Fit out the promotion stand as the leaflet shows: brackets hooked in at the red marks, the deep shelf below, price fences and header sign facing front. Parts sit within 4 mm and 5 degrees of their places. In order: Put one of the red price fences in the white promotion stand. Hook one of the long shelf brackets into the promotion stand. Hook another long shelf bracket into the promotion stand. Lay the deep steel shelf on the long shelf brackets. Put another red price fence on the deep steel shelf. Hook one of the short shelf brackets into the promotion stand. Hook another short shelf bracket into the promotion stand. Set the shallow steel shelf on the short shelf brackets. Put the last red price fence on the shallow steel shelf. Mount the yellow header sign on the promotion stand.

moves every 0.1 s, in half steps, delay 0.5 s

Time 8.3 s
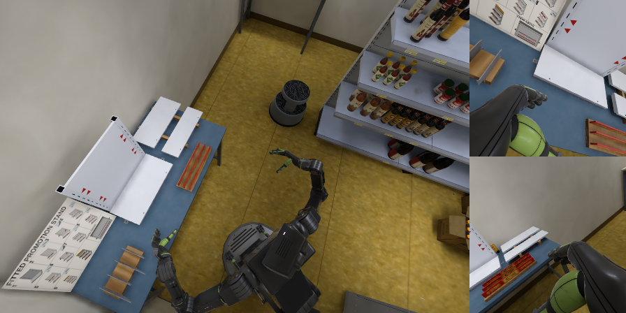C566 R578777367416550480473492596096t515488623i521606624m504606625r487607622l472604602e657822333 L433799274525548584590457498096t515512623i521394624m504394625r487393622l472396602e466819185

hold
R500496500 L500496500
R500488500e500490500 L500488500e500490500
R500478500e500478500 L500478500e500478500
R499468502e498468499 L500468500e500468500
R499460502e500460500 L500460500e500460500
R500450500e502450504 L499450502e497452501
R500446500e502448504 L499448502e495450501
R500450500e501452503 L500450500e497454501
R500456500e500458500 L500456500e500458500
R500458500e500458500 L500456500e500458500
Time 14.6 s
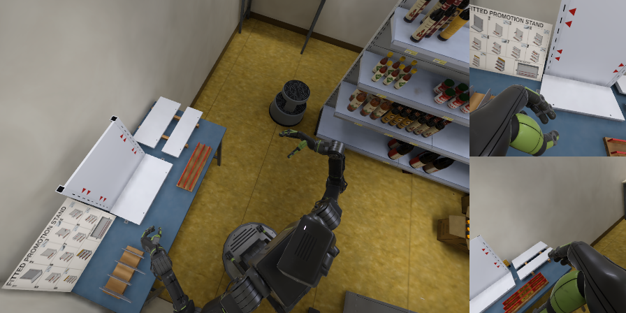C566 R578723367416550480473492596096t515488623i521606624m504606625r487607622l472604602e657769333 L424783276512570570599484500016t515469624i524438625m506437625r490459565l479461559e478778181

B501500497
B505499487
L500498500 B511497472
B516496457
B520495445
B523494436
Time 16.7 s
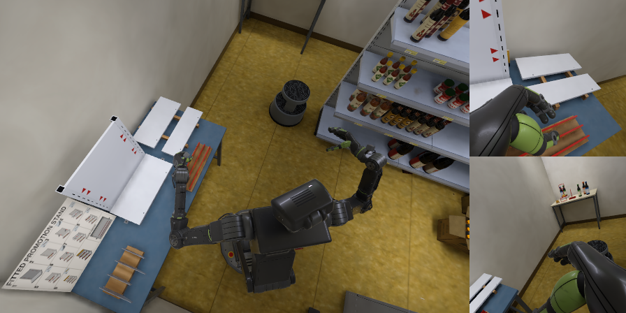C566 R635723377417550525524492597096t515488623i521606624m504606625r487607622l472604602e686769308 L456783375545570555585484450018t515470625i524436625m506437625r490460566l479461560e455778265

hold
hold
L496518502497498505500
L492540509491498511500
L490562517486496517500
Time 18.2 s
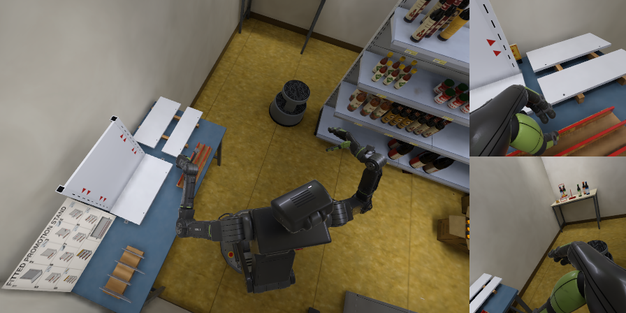C566 R634723377417550525524492597096t515488623i521606624m504606625r487607622l472604602e686769308 L451815383519591538592497460018t515470625i524436625m506437626r490460566l479461560e461783277

hold
hold
hold
L500514500
L499532502501502498500
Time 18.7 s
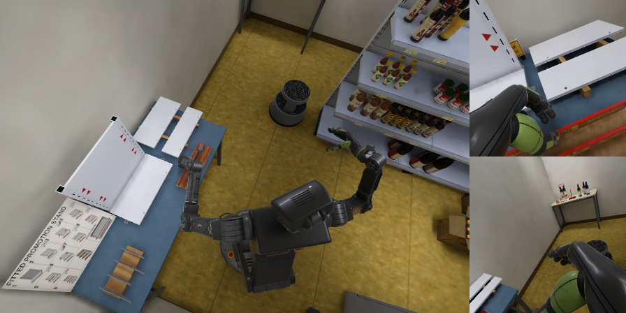C566 R634723377417550525524492597096t515488623i521606624m504606625r487607622l472604602e686769308 L450823385512594532593500464018t515470625i524436625m506437626r490460566l479461560e465787283

L500544500
L500544500e505504499
L501538498e504504500
L498528499500500500500
L499516497
hold
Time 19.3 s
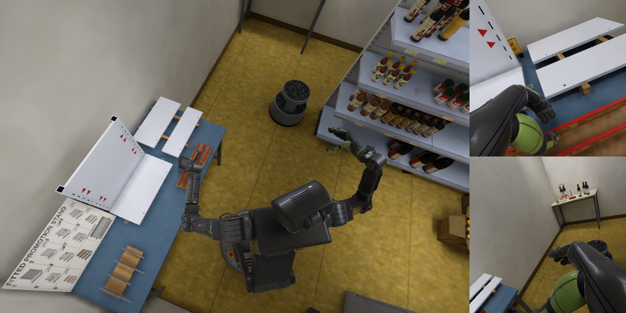C566 R634723377417550525524492597096t515488623i521606624m504606625r487607622l472604602e686769308 L450829386513594532593499464018t515470625i524436625m506437626r490460566l479461560e467788283

hold
Lt500494500i500505500m500505500
hold
Lt500494500i500506500m500506500
Lt500495500i500506500m500506500
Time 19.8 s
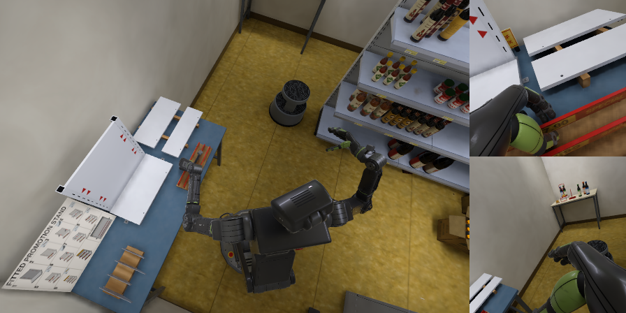C566 R634723377417550525524492597096t515488623i521606624m504606625r487607622l472604602e686769308 L450836386513594532593499463018t515470625i524436625m506437626r490460566l479461560e468788283

Lt500495500i500506500m500506500
Lt500495500i500506500m500503500
Lt500494498i499502499m500502498
Lt501487495i498505497m500506496r500500497l500499498
Lt502480491i498508495m500509494l500500497
Lt502480491i498510495m499510495r500500497l501500497
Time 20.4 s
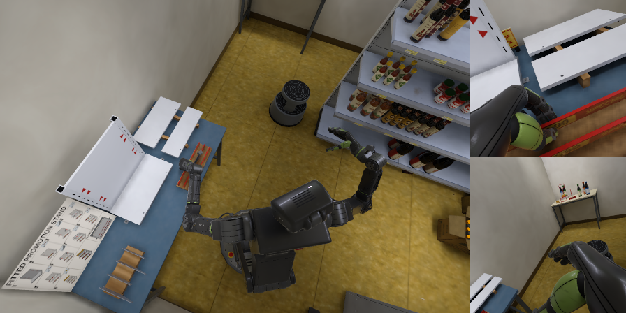C566 R634723377417550525524492597096t515488623i521606624m504606625r487607622l472604602e686769308 L450836386513594532593499464004t515463625i524444626m506444626r490460566l479461560e468788283

Lt502480492i498510496r500500497l501500497
Lr500500497
Lr500500497l500500498
Lr500500497l500500498
hold
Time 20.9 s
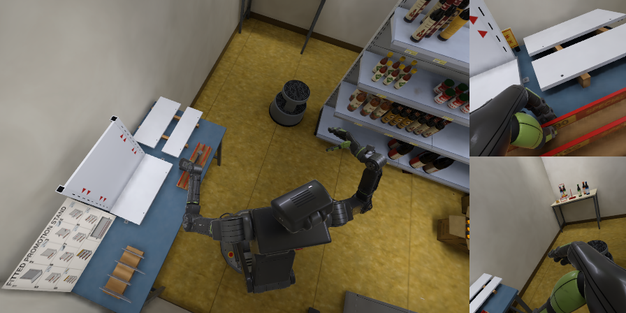C566 R634723377417550525524492597096t515488623i521606624m504606625r487607622l472604602e686769308 L450836386513594532593499464001t515461624i524445625m507445625r490460564l479461557e468788283

L501496498r500499497l500499498
L501486498
L499474497
L499460497r499499499l500499499
L498450496
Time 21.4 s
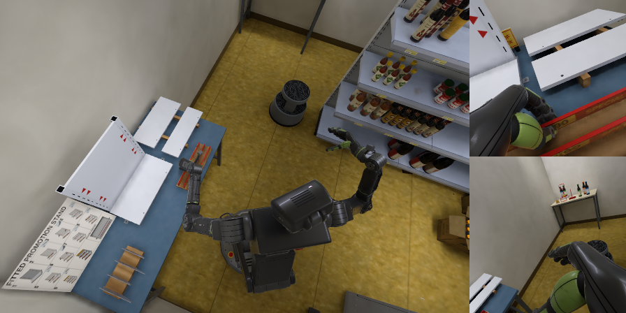C566 R634723377417550525524492597096t515488623i521606624m504606625r487607622l472604602e686769308 L450836386513594532593499464001t515461624i524445625m505445625r490460560l479461554e468788283

L486440488
L474438473r500498499l500499499
L452458451501500503500
L437482433
L427496426501500503500e461464424
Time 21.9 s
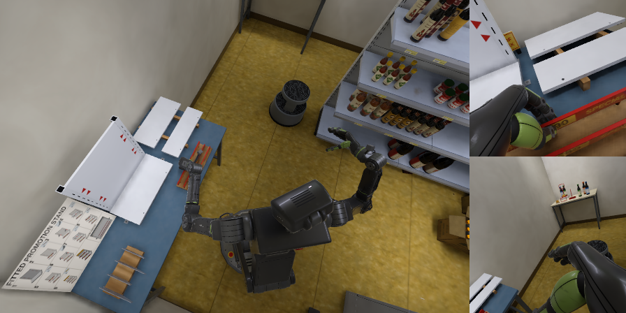C566 R634723377417550525524492597096t515488623i521606624m504606625r487607622l472604602e686769308 L450830385513594532593499464001t515461624i524445625m505445625r490459557l478459552e466787283

L429498427502500504500
L427500426
L429500427501500503500
L428498428500498504500
L427500426501498505500
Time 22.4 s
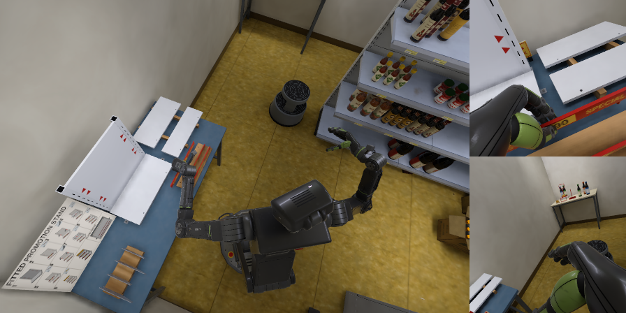C566 R634723377417550525524492597096t515488623i521606624m504606625r487607622l472604602e686769308 L438820374512594532593501464001t515461624i524445625m505445625r490457556l478458551e457780270

L429500427e489462443
L429502427501500503500e491460448
L436506435500500504500e497472461
L444514445500498504500e501482470
L464522463501498503500
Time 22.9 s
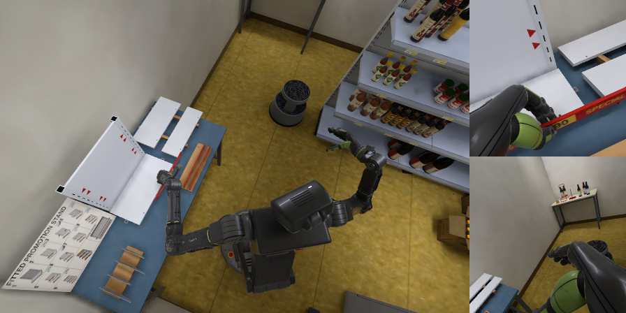C566 R634723377417550525524492597096t515488623i521606624m504606625r487607622l472604602e686769308 L419820355509594533593504464001t515461624i524445625m505445625r490457556l478458551e452771252

L481524480
L495516493
hold
hold
hold
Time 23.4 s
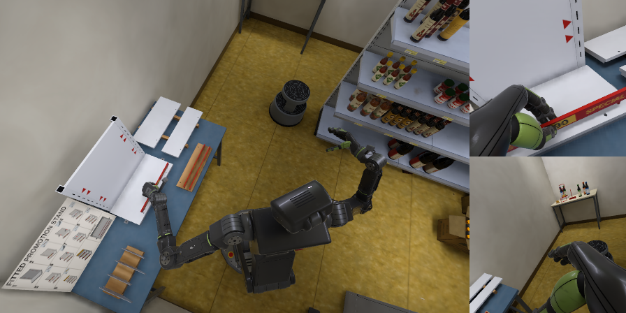C566 R634723377417550525524492597096t515488623i521606624m504606625r487607622l472604602e686769308 L402823338506594534593507465001t515461624i524445625m505445625r490457556l478458551e451764243

L500498500
hold
L501504498499502497500
L501510498497502494500
L501514498497502494500
L501512498497502494500
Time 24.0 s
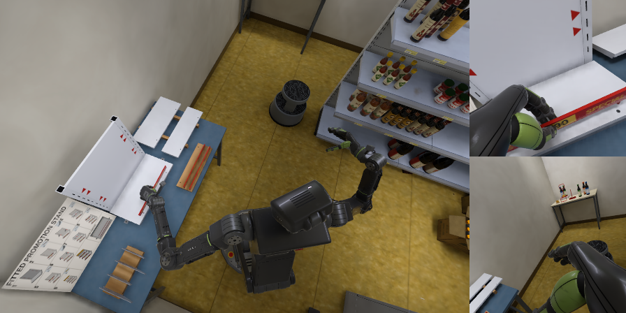C566 R634723377417550525524492597096t515488623i521606624m504606625r487607622l472604602e686769308 L400826336505594534594507465001t515461624i524445625m505445625r490457556l478458551e451765243

L501506498
hold
L503498499
hold
hold
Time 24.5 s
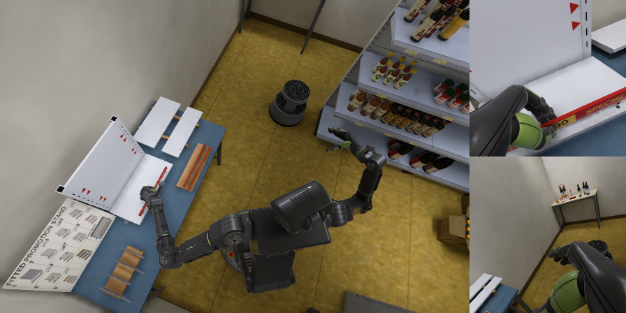C566 R634723377417550525524492597096t515488623i521606624m504606625r487607622l472604602e686769308 L400829336510594532593502464001t515461624i524445625m505445625r490457556l478458551e450763244

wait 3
L503500499
L503504499
L503508499
L500508500
L500508500i497511496
L500508500
L500510500
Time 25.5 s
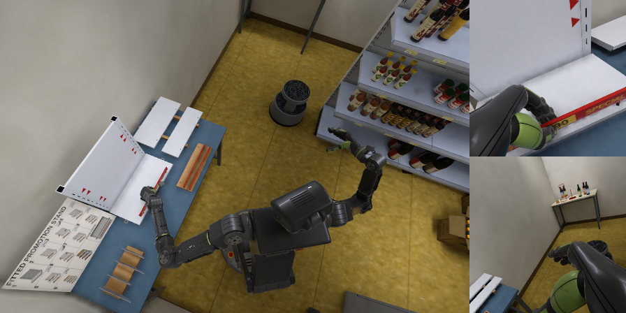C566 R634723377417550525524492597096t515488623i521606624m504606625r487607622l472604602e686769308 L401830335511594532593502464001t515461624i524445625m505445625r490457556l478458551e450763244

L501510498
L501506498
L501506498498500499500
hold
hold
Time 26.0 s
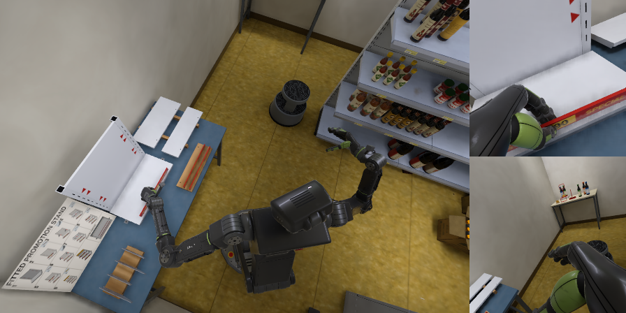C566 R634723377417550525524492597096t515488623i521606624m504606625r487607622l472604602e686769308 L401833335511594532593502464001t515461624i523445625m505445625r490457556l478458551e450765245

L500500500500500500500
hold
hold
L500500500
L500498500
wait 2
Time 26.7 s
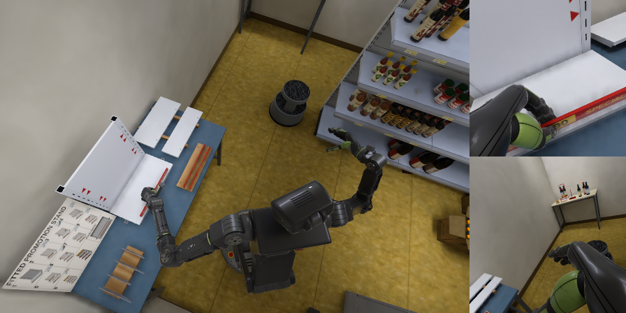C566 R634723377417550525524492597096t515488623i521606624m504606625r487607622l472604602e686769308 L401833336511594532593502463001t515461624i523445625m505445625r490457556l478458551e450765246

hold
Lt502481493m500508497
L502500501t501491497i499505498m500504498
L503504499t500501500i500499500m500500499
Lt500502500i500497500m500498500
L501504498498500499500t500504500i500496500m500496500
Lt500509500i500491500m500491500r500502502l500501502
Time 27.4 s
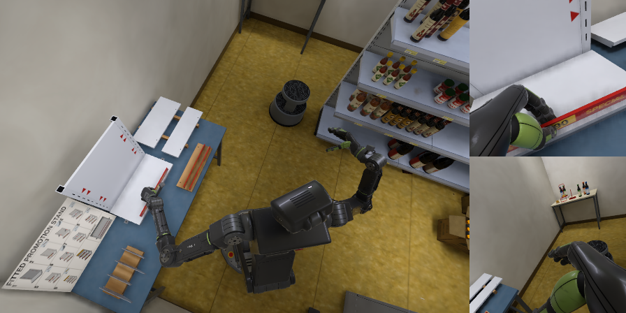C566 R634723377417550525524492597096t515488623i521606624m504606625r487607622l472604602e686769308 L401833336511594532593502463001t515461624i523445625m505445625r490457556l478458551e450765246

Lm500491500r500501504l500501503
Lt501505500i501495500m501495500r500502507l501502506
Ll501501503
Lr500500504
Lr500500502l500500502
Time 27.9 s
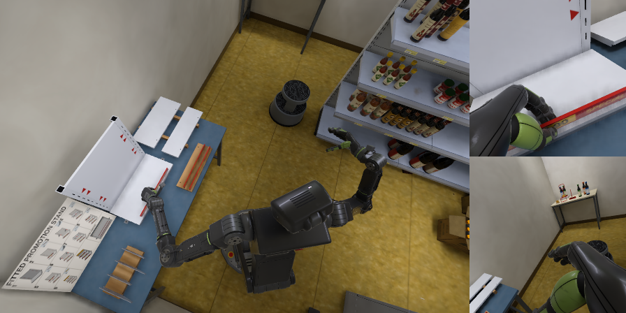C566 R634723377417550525524492597096t515488623i521606624m504606625r487607622l472604602e686769308 L401834335511594532593501463006t514464624i523443625m505443625r490457556l478458551e450765246

Lr500500502
hold
Lr500500502l500500502
Lr500501501
hold
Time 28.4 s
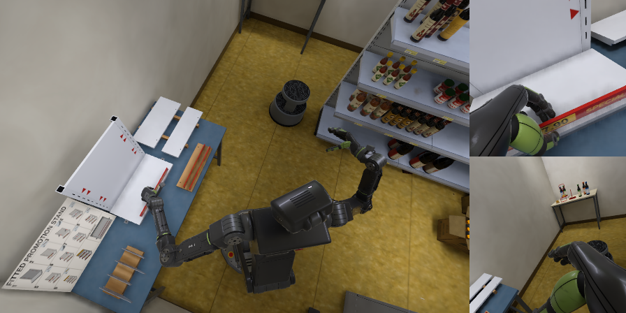C566 R634723377417550525524492597096t515488623i521606624m504606625r487607622l472604602e686769308 L401834335511594531593501463021t515471624i524435625m506435625r490459564l478460557e450765246

Ll501501501
L501490498
L500478500
L502460501
L503444502t500499500i500501500m500501500
L498440483502492501500t500496499i500502499
L493448457502482501500t501491498i499504499m500504499r500499498l500500498
L487466430502472501500t499500500i500500501m500501500r500499500l500499500
L484484417499464502500t499503501i500499501r500500501l500500501e538516450
